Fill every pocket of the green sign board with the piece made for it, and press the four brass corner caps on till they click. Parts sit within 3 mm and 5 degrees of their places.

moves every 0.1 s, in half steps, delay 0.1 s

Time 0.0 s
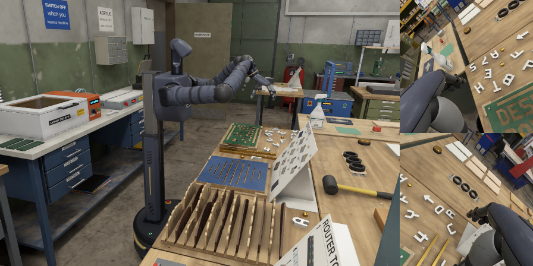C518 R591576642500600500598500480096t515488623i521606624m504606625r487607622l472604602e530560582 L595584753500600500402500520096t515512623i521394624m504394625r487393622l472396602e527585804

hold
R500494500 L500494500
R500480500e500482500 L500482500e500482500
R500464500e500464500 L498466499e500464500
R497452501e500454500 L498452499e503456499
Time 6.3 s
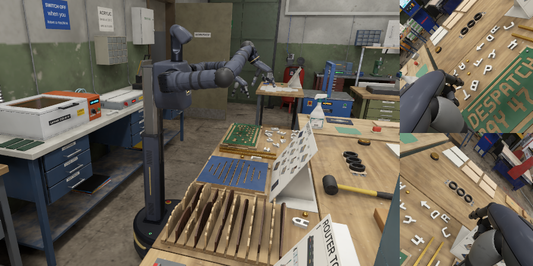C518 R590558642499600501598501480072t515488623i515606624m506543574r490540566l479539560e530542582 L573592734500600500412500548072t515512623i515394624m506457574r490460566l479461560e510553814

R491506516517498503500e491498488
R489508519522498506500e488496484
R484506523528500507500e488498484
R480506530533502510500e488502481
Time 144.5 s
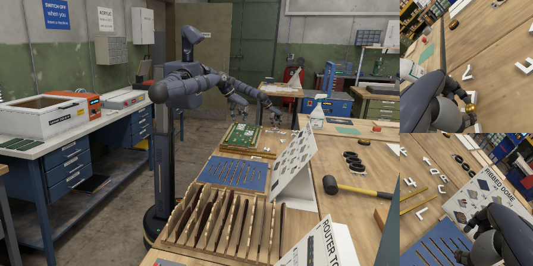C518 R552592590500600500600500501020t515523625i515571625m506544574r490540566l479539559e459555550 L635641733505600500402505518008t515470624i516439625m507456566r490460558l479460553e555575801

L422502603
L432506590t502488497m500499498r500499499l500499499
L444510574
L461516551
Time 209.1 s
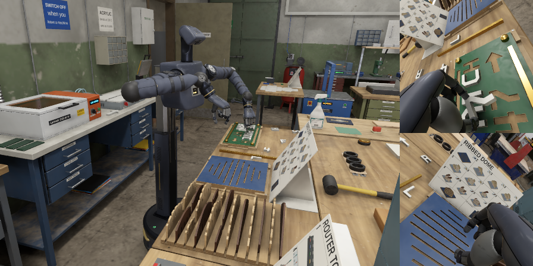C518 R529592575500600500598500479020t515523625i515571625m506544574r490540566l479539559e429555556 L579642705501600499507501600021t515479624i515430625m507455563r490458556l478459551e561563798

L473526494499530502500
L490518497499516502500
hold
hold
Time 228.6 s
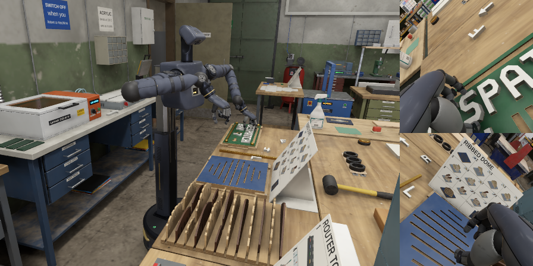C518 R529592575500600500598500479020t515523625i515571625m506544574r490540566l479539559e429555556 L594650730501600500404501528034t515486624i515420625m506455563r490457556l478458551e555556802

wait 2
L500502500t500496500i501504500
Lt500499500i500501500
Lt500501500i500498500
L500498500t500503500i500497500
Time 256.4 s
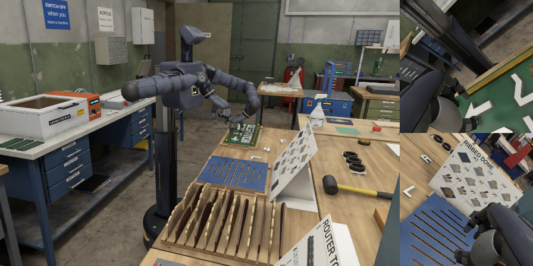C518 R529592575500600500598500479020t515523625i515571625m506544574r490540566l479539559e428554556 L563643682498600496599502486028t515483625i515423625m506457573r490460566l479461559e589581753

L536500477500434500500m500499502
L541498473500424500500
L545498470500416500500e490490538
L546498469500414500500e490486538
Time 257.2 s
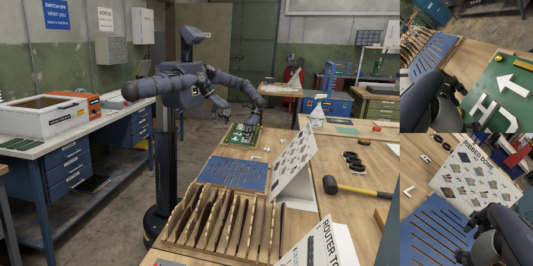C518 R529592575500600500598500479020t515523625i515571625m506544574r490540566l479539559e428554556 L582642669501600497549502587033t515486625i515420625m506456575r490460566l479461560e584579766

L543498469498418499500
L544496468498418499500e494518499
L544498468500416500500e494534487
L544500468500414500500
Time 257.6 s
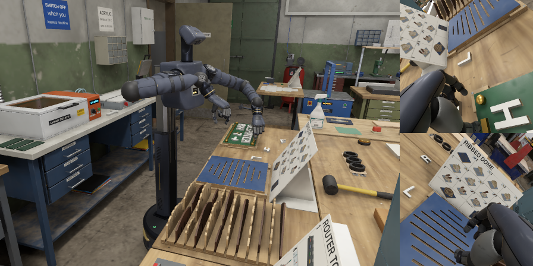C518 R529592575500600500598500479020t515523625i515571625m506544574r490540566l479539559e428554556 L592642662501600499489501599033t515486625i515420625m506456575r490460566l479461560e583583766

L547500467498412499500
L548502465498412499500
L545506466499414497500
L540512470499420497500
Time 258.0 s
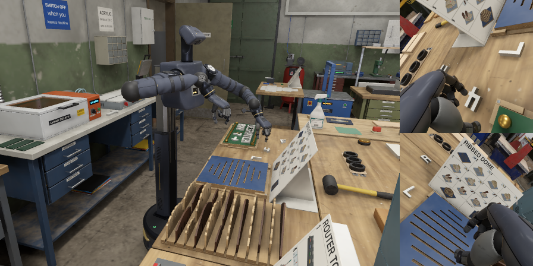C518 R529592575500600500598500479020t515523625i515571625m506544574r490540566l479539559e428554556 L602643655501600499431502572033t515486625i515420625m506456575r490460566l479461560e583593755

L533518475499428497500
L521520484499444497500
L509520492501460498500e494522458
L504512498501476498500
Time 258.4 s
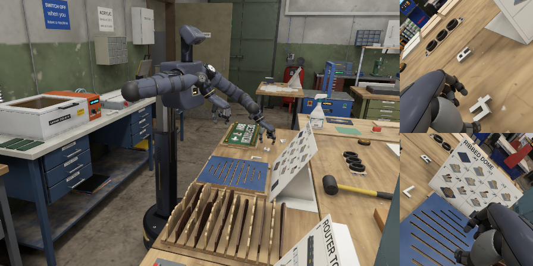C518 R529592575500600500598500479020t515523625i515571625m506544574r490540566l479539559e428554556 L607647651502600499407503537033t515486625i515420625m506456575r490460566l479461560e581601743

hold
hold
L500514500t500496500i500503500
L498528499t500494500i500505500
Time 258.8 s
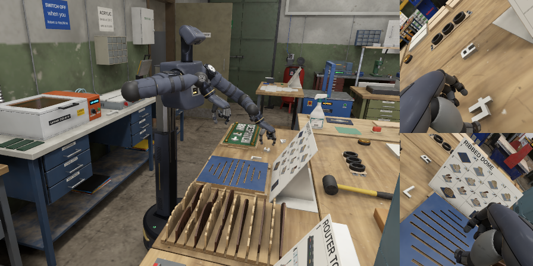C518 R529592575500600500598500479020t515523625i515571625m506544574r490540566l479539559e428554556 L607648651503600499406503533032t515486625i515420625m506456575r490460566l479461560e581602742

L497532501
L500526500t500495500i500505500
L500518500t500496500i500504500
L500514500t500496500i500504500
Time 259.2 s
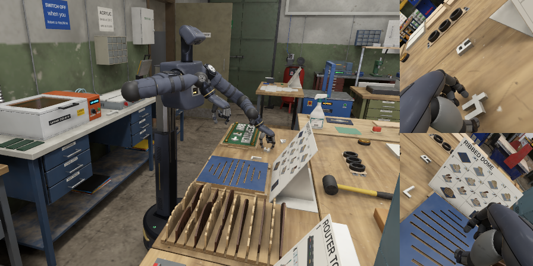C518 R529592575500600500598500479020t515523625i515571625m506544574r490540566l479539559e428554556 L607654651503600499406503533023t515479625i515426625m506456575r490460566l479461560e579604741

L500510500t500496500i500504500
Lt500495500i500504500
Lt500495500i500504500
L499500502t500495500i500504500
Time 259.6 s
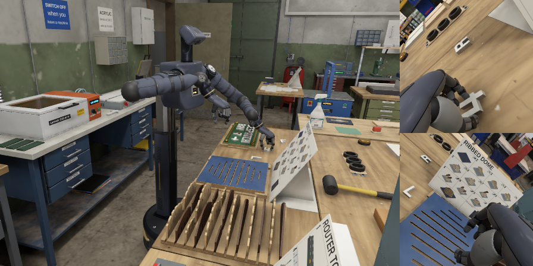C518 R529592575500600500598500479020t515523625i515571625m506544574r490540566l479539559e428554556 L607655651503600499406503533016t516474625i515430625m506456575r490460566l479461560e579604741

Lt500497499i500503499m500500499
Lt500493498i501507498m500500497r500500498l500499498
Lt500492498i501509498r500500497l501500497
L502498501t500491498m500500497l501499497
L500488500m500500497r500500497l501499497
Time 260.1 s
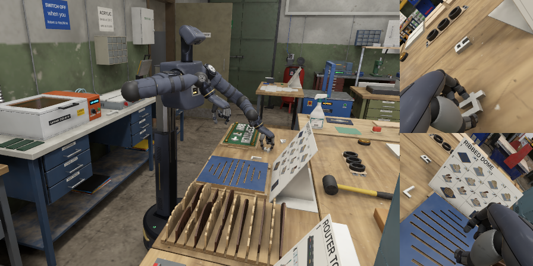C518 R529592575500600500598500479020t515523625i515571625m506544574r490540566l479539559e428554556 L607655651503600499406503533015t515474624i516431625m506456572r491460564l479461558e579604742

L500476500500502500500m500500497r500500497
L497458505500512500500m500500497l500500498
L492442518499524502500t501492498m500500497r499500497l500500498e517464538
L478444547499540502500e514450580
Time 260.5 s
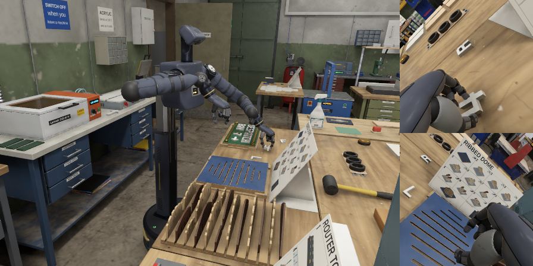C518 R529592575500600500598500479020t515523625i515571625m506544574r490540566l479539559e428554556 L607649652503600499408503539015t515473624i515431625m506456568r491460561l479460554e581600746

L461458579502554501500m500500497r500499497l500499498e498440619
L450476598500562500500
L447490604499562502500
L446498605501562503500m500499498r499499499l500499499
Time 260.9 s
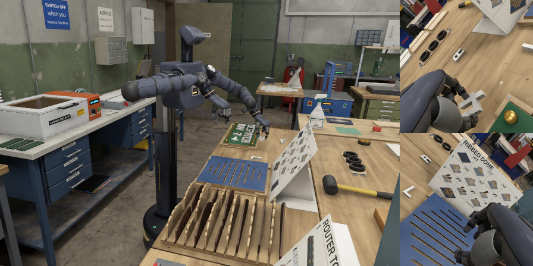C518 R529592575500600500598500479020t515523625i515571625m506544574r490540566l479539559e428554556 L598641669503600498431503572015t515473624i515431625m506456565r490459557l479459552e578586773

L448500602501562503500
L449502597499560502500
L452502592499556502500r500499499
L456500588499552502500
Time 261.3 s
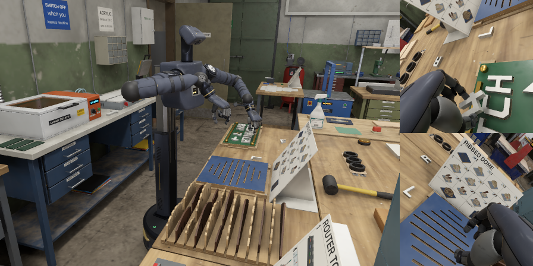C518 R529592575500600500598500479020t515523625i515571625m506544574r490540566l479539559e428554556 L587641691501600498469502595015t515473624i515431625m506455563r490458557l478458551e566569793

L461500584499550502500
L463504580499548502500
L464514574501546503500
L468520564502542501500
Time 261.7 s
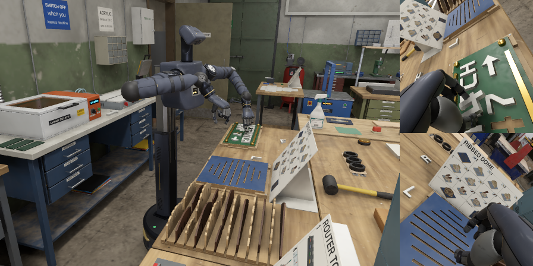C518 R529592575500600500598500479020t515523625i515571625m506544574r490540566l479539559e428554556 L579641707500600497501503600015t515473624i515431625m506455563r490457556l478458551e559559800

L477524544500532500500
L489524524499522502500
L497516510
L499506502
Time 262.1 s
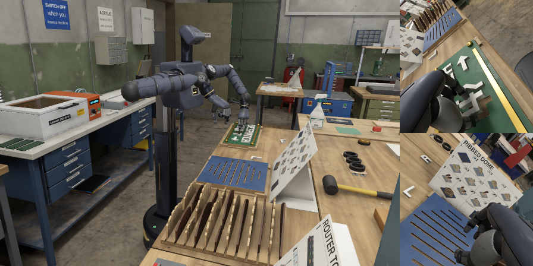C518 R529592575500600500598500479020t515523625i515571625m506544574r490540566l479539559e428554556 L574646717499600497526503596015t515473624i515431625m506455563r490457556l478458551e556557802

hold
hold
L499504502
L499510502502498501500
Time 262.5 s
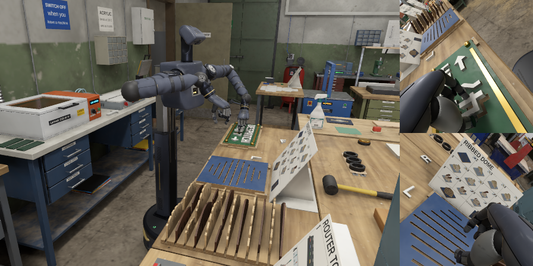C518 R529592575500600500598500479020t515523625i515571625m506544574r490540566l479539559e428554556 L574646717499600497526503596015t515473624i515431625m506455563r490457556l478458551e556557801

L499512502
L499512502
L500512500
L500510500
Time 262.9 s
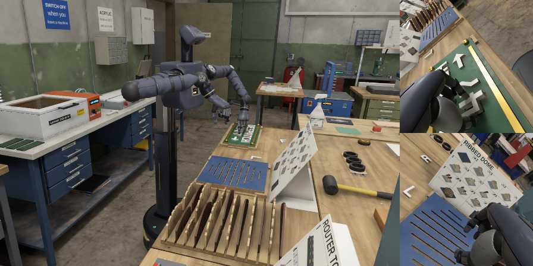C518 R529592575500600500598500479020t515523625i515571625m506544574r490540566l479539559e428554556 L574649717499600498525502597015t515473624i515431625m506455563r490457556l478458551e557558801

L500506500
hold
hold
L500502500t501494499i501506499
Lt500498500i500502500
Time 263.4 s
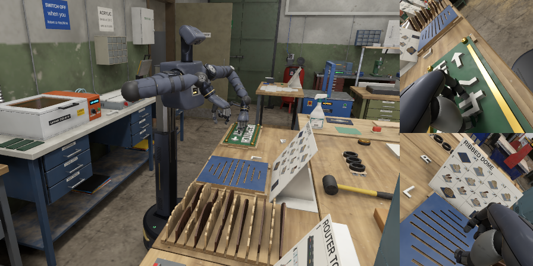C518 R529592575500600500598500479020t515523625i515571625m506544574r490540566l479539559e428554556 L574650717499600498526502597015t515473624i515431625m506455563r490457556l478458551e557559801

Lt500501500i500499500
L500498500t500502500i500498500
L500488500t500504500i500497500
L500476500t500505500i500496500
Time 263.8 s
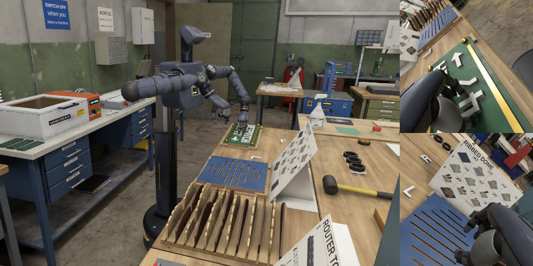C518 R529592575500600500598500479020t515523625i515571625m506544574r490540566l479539559e428554556 L574650717499600498526502597018t515475624i515428625m506455563r490457556l478458551e557558801

L499466502t500506500m500501505r500501502l501502502
L499464502m500502507r500502506l500501503
L500478500m500501507r500500505l500502506
Lm500500506r500501503
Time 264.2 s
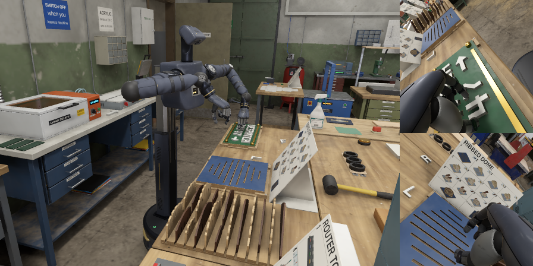C518 R529592575500600500598500479020t515523625i515571625m506544574r490540566l479539559e428554556 L574644718499600498525502597025t515481624i515425625m506457567r490459559l479460553e555555802

Lr500500502l500500503
Lr500500502l501500502
L500496500m500500501r500500502
L500484500500502500500r500500502
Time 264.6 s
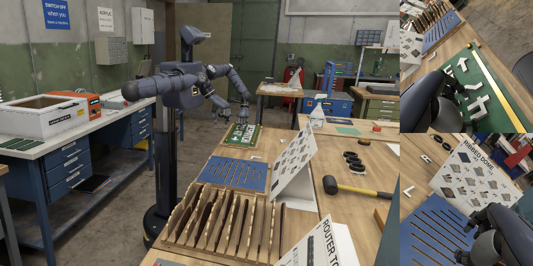C518 R529592575500600500598500479020t515523625i515571625m506544574r490540566l479539559e428554556 L574643717499600498526502597026t515481624i515425625m506457573r490459563l479460558e555555802

L503470499r500500502l500500501
L511452502500504500500r500500502
L521436503500506500500r500501501
L535424504500506500500
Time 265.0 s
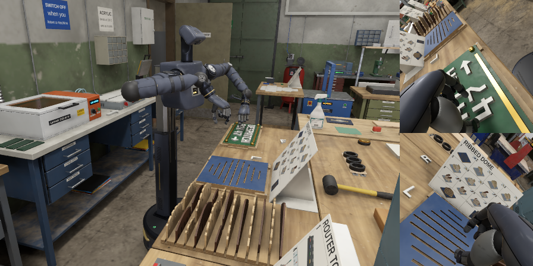C518 R529592575500600500598500479020t515523625i515571625m506544574r490540566l479539559e428554556 L575635718499600498528502596026t515481624i515425625m506457574r490459566l479461559e552552804

L548420505500508500500
L557422505502508501500
L562424508502508501500
L565426507500508500500
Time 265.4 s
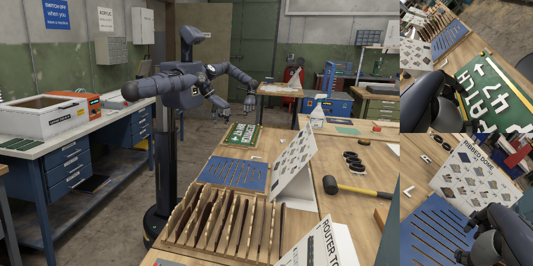C518 R529592575500600500598500479020t515523625i515571625m506544574r490540566l479539559e428554556 L586617719499600499533502594026t515481624i515425625m506457574r490460566l479461559e554552803

L565426507501508498500
L563426506503508499500
L563428506502506501500
L556436507500506500500
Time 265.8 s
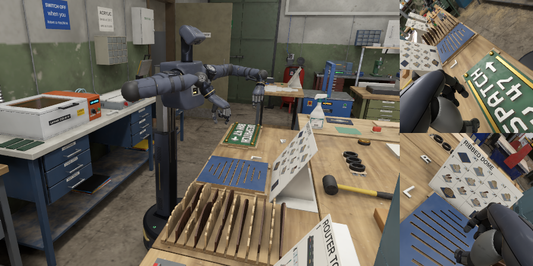C518 R529592575500600500598500479020t515523625i515571625m506544574r490540566l479539559e428554556 L599603720499600499538501592026t515481624i515425625m506457574r490460566l479461559e559555800

L547446506501506498500
L535460504
L522474501502502501500e520500486
L509488501
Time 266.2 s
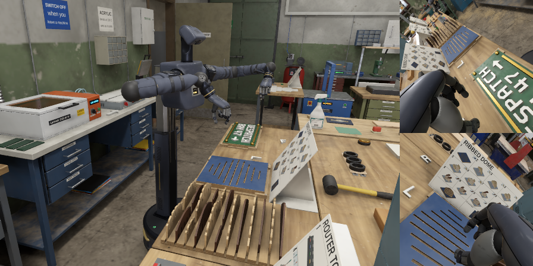C518 R529592575500600500598500479020t515523625i515571625m506544574r490540566l479539559e428554556 L609591722499600499542501591026t515481624i515425625m506457574r490460566l479461559e566559794

hold
hold
hold
hold
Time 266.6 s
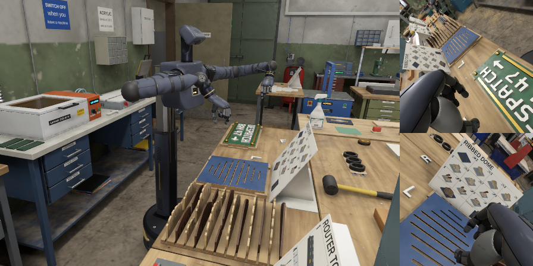C518 R529592575500600500598500479020t515523625i515571625m506544574r490540566l479539559e428554556 L610589722499600500542501591026t515481624i515425625m506457574r490460566l479461559e568558793

hold
hold
hold
hold
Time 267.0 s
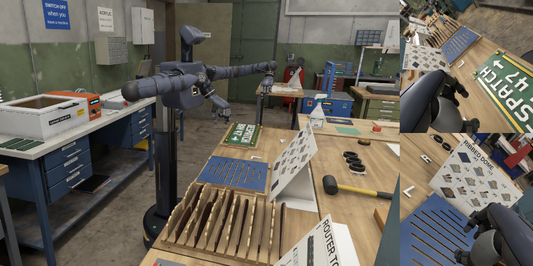C518 R529592575500600500598500479020t515523625i515571625m506544574r490540566l479539559e428554556 L610589722499600500542501591026t515481624i515425625m506457574r490460566l479461559e568558793

hold
hold
hold
hold
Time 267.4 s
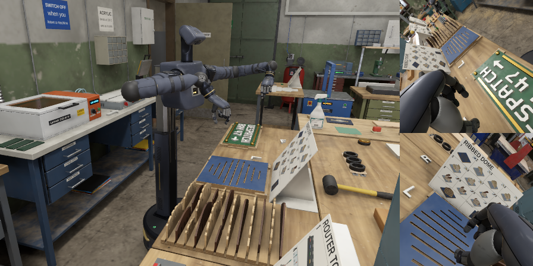C518 R529592575500600500598500479020t515523625i515571625m506544574r490540566l479539559e428554556 L610589722499600500542501591026t515481624i515425625m506457574r490460566l479461559e568558793

done
